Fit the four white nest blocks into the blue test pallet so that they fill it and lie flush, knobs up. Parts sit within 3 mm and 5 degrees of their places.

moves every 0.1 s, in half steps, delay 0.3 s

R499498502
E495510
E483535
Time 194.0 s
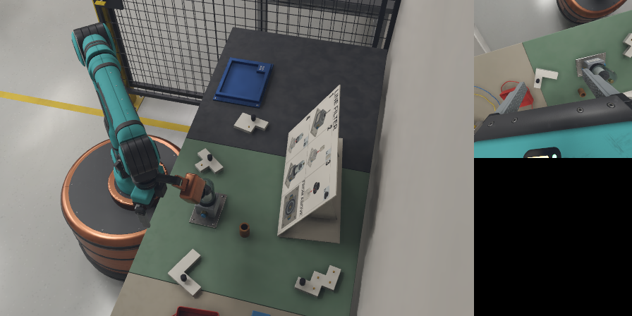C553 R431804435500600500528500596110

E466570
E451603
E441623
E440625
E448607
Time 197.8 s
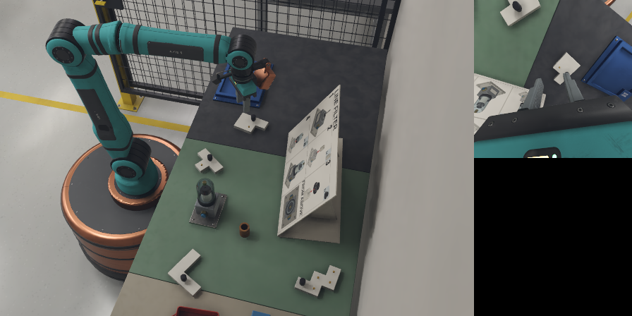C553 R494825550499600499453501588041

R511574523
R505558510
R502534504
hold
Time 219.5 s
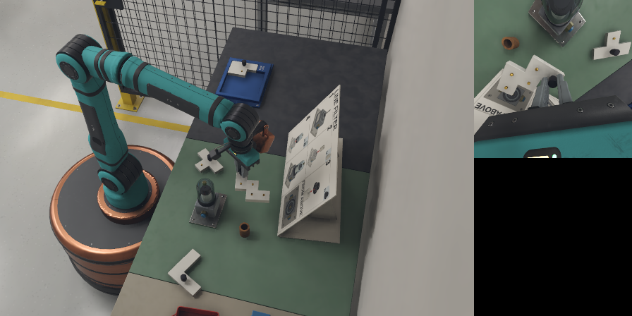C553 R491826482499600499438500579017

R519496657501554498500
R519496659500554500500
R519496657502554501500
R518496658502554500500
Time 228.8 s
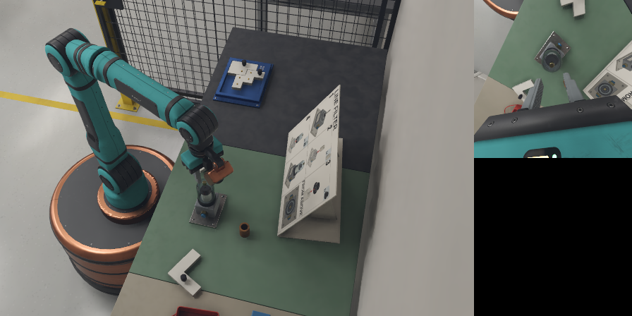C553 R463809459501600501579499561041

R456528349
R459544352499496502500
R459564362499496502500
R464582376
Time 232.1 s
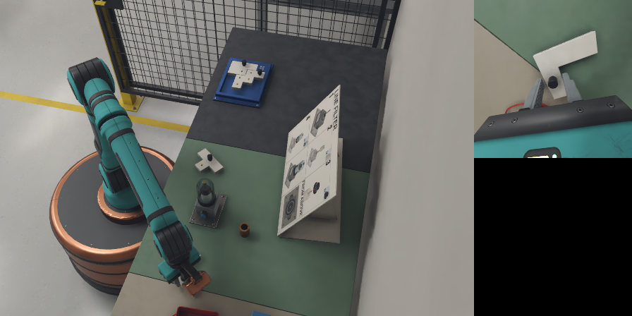C553 R447855405500600500576500565018

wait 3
R499496504
R500496506
hold
R499496504
hold
hold
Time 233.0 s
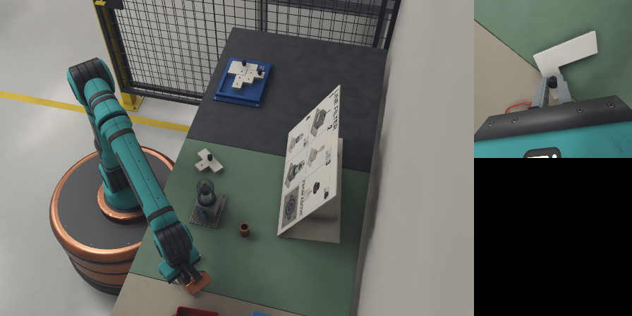C553 R447855406500600500576500565017

R499482502
R499464502
R499438502
R499416504
R499392507500498500500
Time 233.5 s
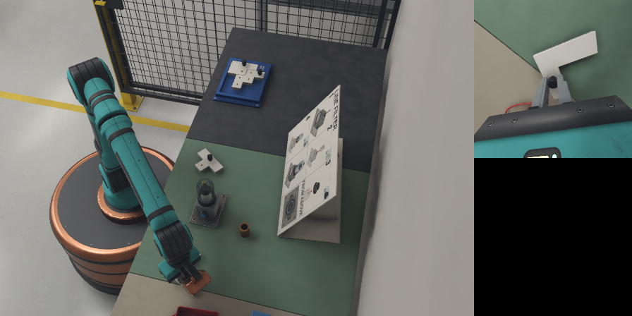C553 R447854406500600500576500565017

R501372514500496500500
R503358527500492500500
R506352542500492500500
R511358566500490500500
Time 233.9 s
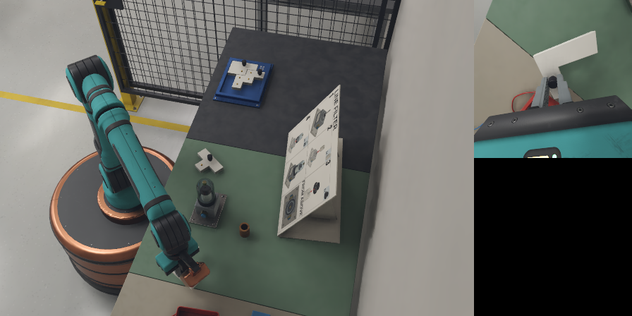C553 R447838406500600500575500566017

R515368587500490500500
R519388611500490500500
R523408628501490499500
R524432643501492499500
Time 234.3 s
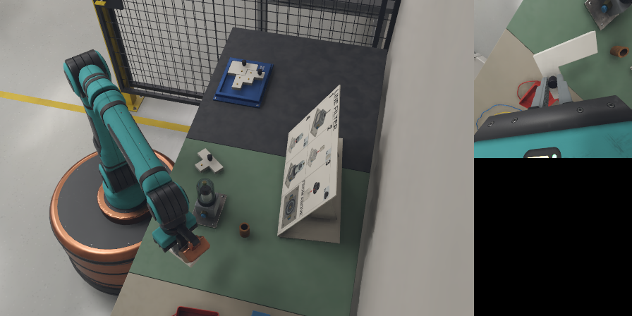C553 R449815415500600500572500570017

R527452652501492499500
R528472658503490500500
R528486660503490500500
R528500660503490500500
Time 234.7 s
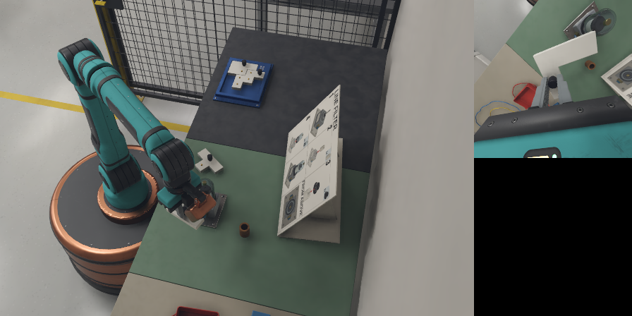C553 R453802434500600499568500573017

R528508661502490499500
R529516661502490499500
R528522661502490499500
R529526658502492499500
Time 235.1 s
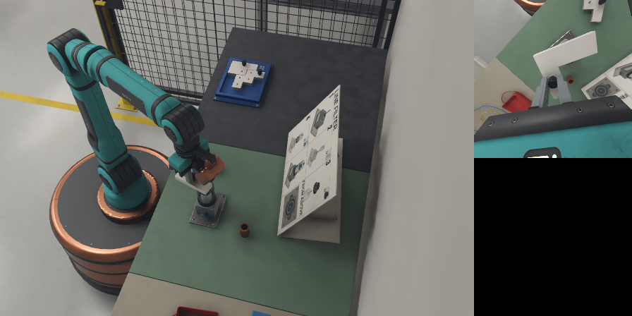C553 R458801463500600500563500577017

R528528658502492499500
R528528657502490499500
R527530659502490499500
R527530658502490499500
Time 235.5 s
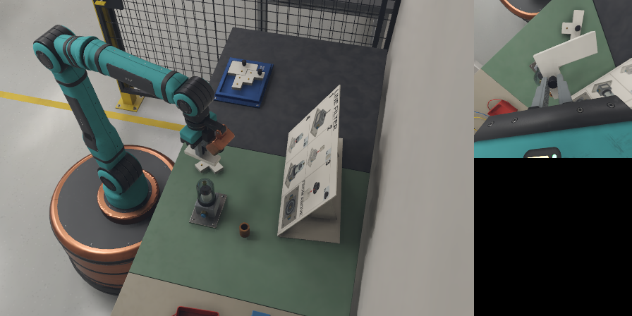C553 R463804489500600499559500580017

R528530658503490501500
R528530657503490501500
R529532658503490501500
R528534657502492499500
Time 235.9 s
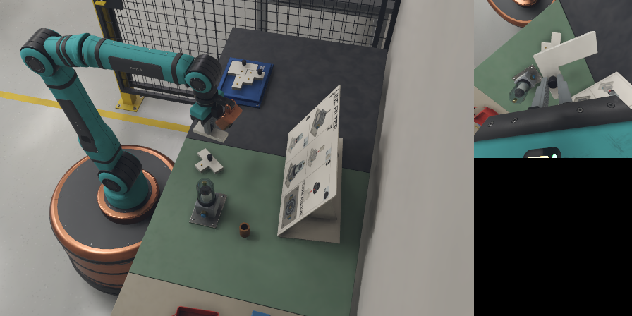C553 R467809512500600499555501583017

R527534657503492498500
R529538655503490498500
R527540655504490500500
R528544656503490501500
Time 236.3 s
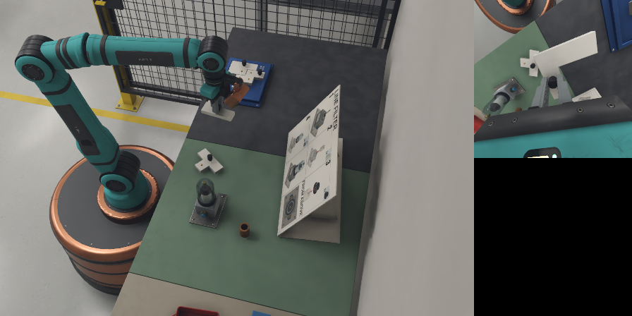C553 R472814538500600499550501586017

R528548655502492499500
R527554653502490499500
R527562648502490499500
R524570635503490501500
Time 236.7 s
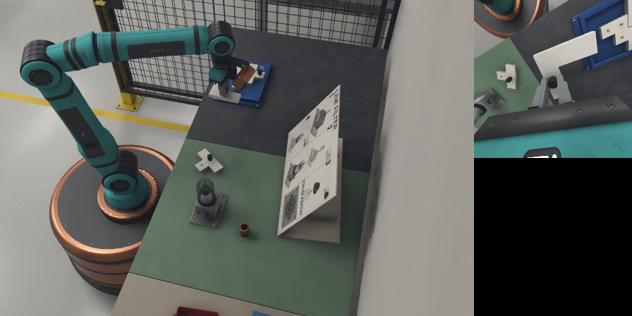C553 R477822566500600499545501589017

R520580619503492501500
R515586587
R508584558
R504574529502498499500
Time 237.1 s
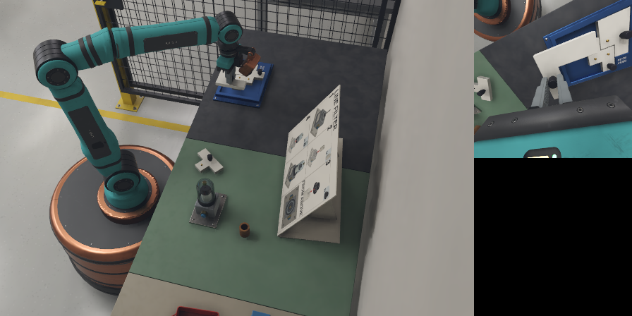C553 R482833589500600499540501592017

R500558511
R499536503
hold
R497502499
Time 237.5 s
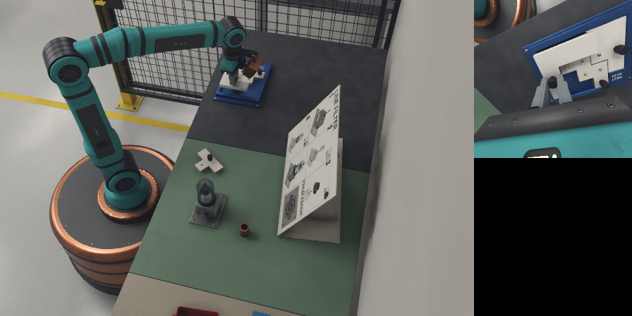C553 R483846597500600500538500592017

hold
hold
hold
hold
hold
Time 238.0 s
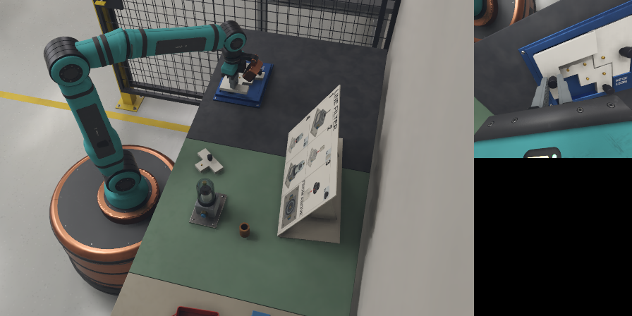C553 R483848597500600500538500592017

hold
hold
hold
R498498496
hold
hold
R497496497
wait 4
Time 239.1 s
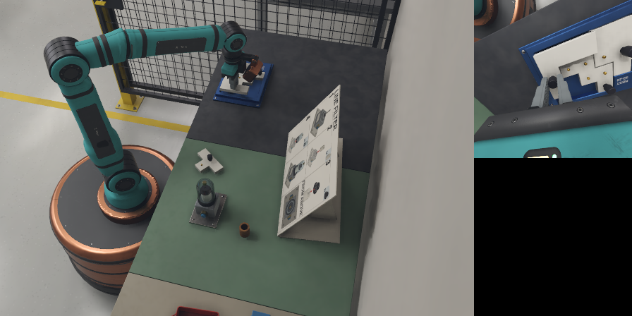C553 R483848596500600500538500592017

hold
R497500499
R497502499502500499500
R497506499
R497508499
R497510499
R497510499
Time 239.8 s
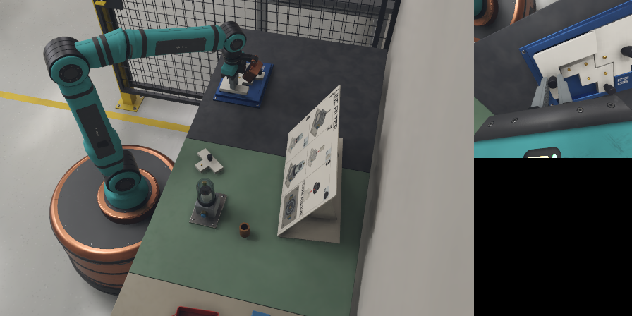C553 R483849596500600500538500592017

R497510499
R497510499
R497510499
R497510499
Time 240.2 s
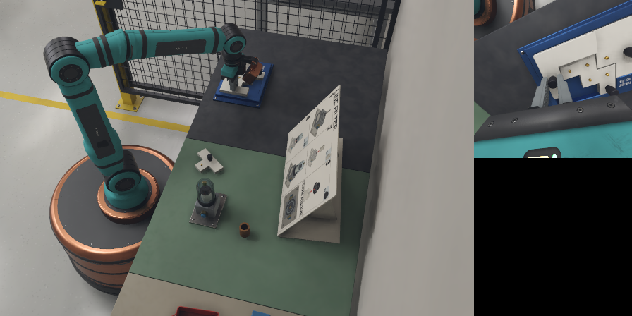C553 R483851596500600501538499592017

R499506498
hold
R497500499
R497500499
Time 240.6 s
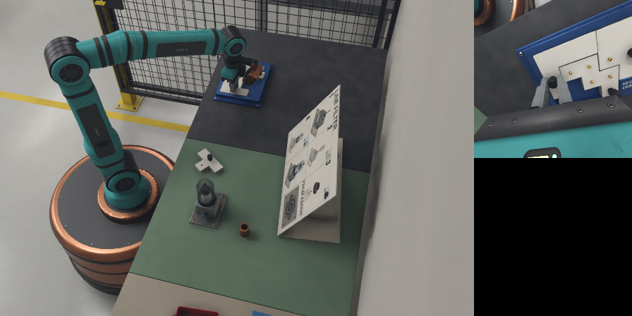C553 R483853596500600501538499592017

hold
hold
R497496499
hold
hold
hold
R497498499500500500515
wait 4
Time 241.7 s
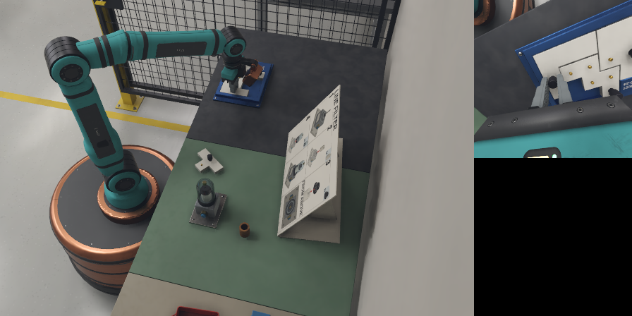C553 R483853596500600501538499592029

hold
R497486499
R497470499
R498446496500498500500
R495430489500496500500
R489418463500490500500
R480418435500484500503
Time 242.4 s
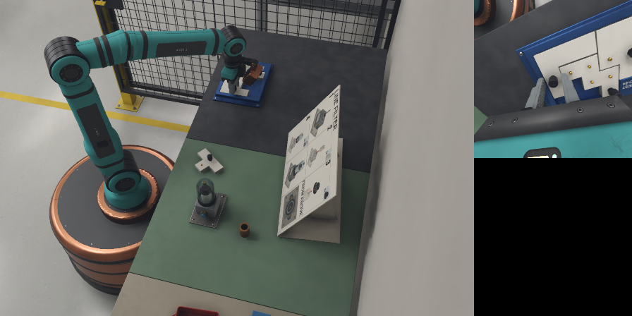C553 R483851596500600501538499592032

R472426401500480500500
R467442380500476500500
R464460364500476500500
R463472359498476501503
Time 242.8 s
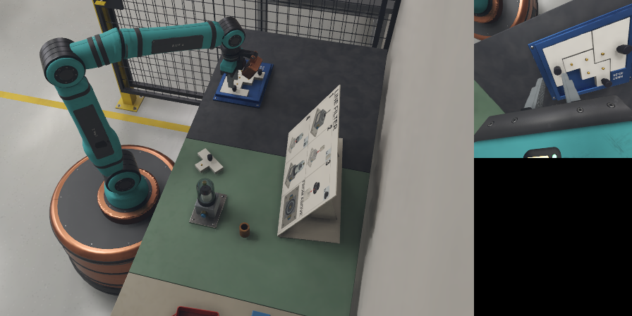C553 R482840592500600501534499594035

R462482357498476500500
R461488357498476500500
R462496355498474498500
R461500354498476498500
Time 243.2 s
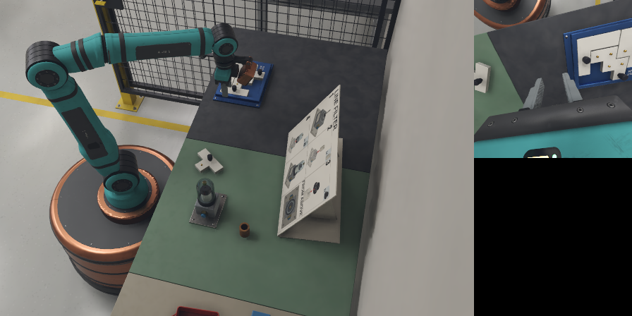C553 R476831568500600502520498598038

R462508355496476498500
R462514358496476500503
R465526365496476500500
R468538378496478500500
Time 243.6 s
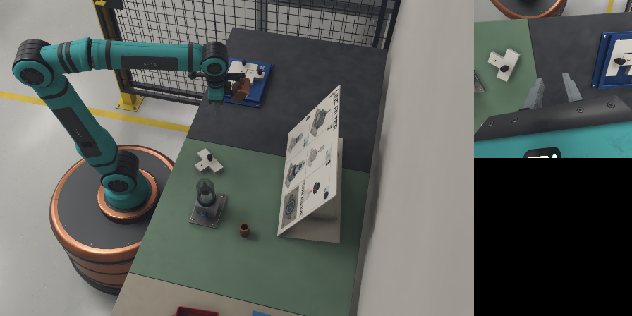C553 R470831547500600502507498600038

R473552403496482500500
R481558429498486500500
R488558459
R494550479
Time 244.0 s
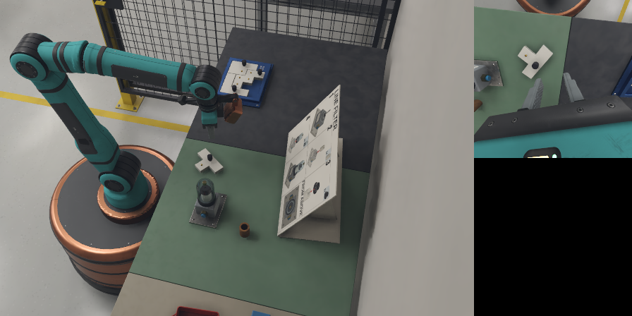C553 R465834525500600501494499600041

R497532494
hold
R498502500498500500500
hold
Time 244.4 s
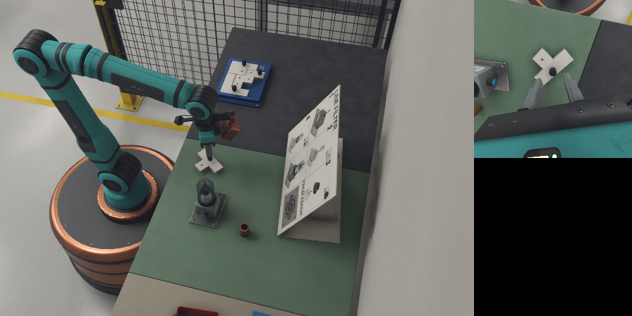C553 R462844515500600501487499599041

hold
hold
hold
R498500502
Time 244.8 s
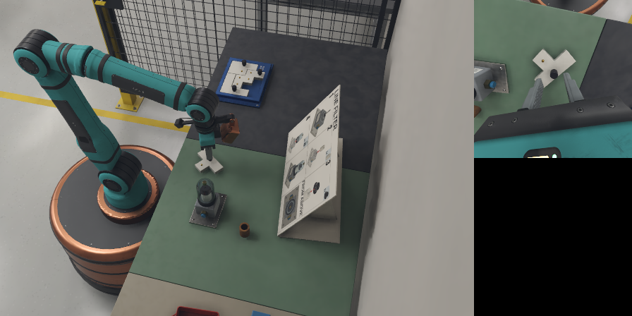C553 R462846515500600500487500599041

R500500502
hold
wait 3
R498510502
R498524502
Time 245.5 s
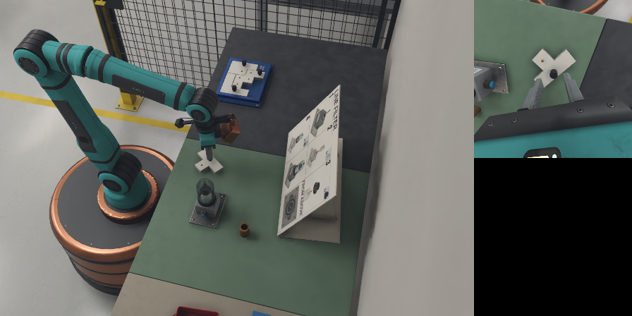C553 R462846515500600500487500599041

R498538504
R498542502
R498538502
R498530502
hold
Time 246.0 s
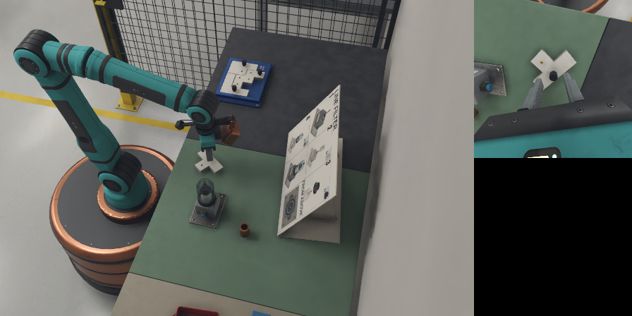C553 R462850516500600500487500599041

R498506502
hold
R498498500500500500460
hold
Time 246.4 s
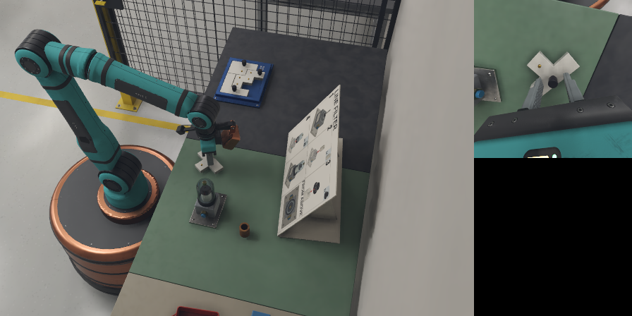C553 R462855516500600500487500599041

hold
hold
hold
hold
